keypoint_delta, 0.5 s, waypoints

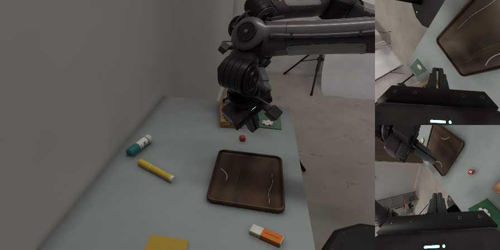R 223 300 840, 26 67 -70, -36 74 57, 1. L 169 357 718, 32 80 50, -77 53 -36, 4. Camera 462, 0 44 90, 100 0 0

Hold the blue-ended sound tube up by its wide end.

R519512487482492487482500493 L521503501463472551449456566
